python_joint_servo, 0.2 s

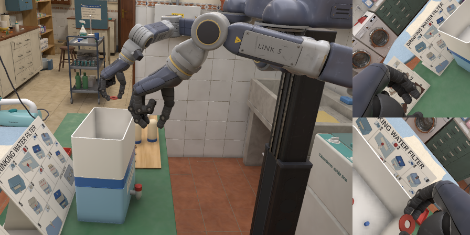R joints 43 86 -94 103 56 -71 56, 517 -140 376, -6 -8 -99, 99 16 -7, 25, tips 15 27 124, 23 67 125, 6 67 125, -10 42 58, -22 41 52. L joints 98 92 -78 118 98 -63 1, 391 325 471, 0 -1 -100, -94 35 0, 20, tips 15 -30 124, 24 -65 126, 6 -65 126, -10 -40 66, -21 -39 59. Torso joints 823. Base. Camera 418 972 740, -11 -92 -37, -99 10 6
right.servo_j([0.742, 1.507, -1.636, 1.797, 0.979, -1.231, 0.978])
right.gripper.move(0.025)
right.move_thumb(0.015, 0.027, 0.124)
right.move_index(0.023, 0.067, 0.125)
right.move_middle(0.006, 0.067, 0.125)
right.move_ring(-0.010, 0.042, 0.058)
right.move_little(-0.022, 0.041, 0.052)
left.servo_j([1.713, 1.614, -1.356, 2.067, 1.706, -1.092, 0.019])
left.gripper.move(0.020)
left.move_thumb(0.015, -0.030, 0.124)
left.move_index(0.024, -0.065, 0.126)
left.move_middle(0.006, -0.065, 0.126)
left.move_ring(-0.010, -0.040, 0.066)
left.move_little(-0.021, -0.039, 0.059)
torso.move(0.823)
base.move(0.000, 0.000, 0.000)

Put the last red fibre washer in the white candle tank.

right.servo_j([0.658, 1.491, -1.662, 1.753, 0.942, -1.234, 1.046])
right.gripper.move(0.010)
right.move_thumb(0.015, 0.033, 0.123)
right.move_index(0.023, 0.065, 0.125)
right.move_middle(0.006, 0.063, 0.124)
right.move_ring(-0.010, 0.041, 0.058)
right.move_little(-0.021, 0.041, 0.052)
left.servo_j([1.713, 1.614, -1.354, 2.068, 1.707, -1.092, 0.021])
torso.move(0.822)
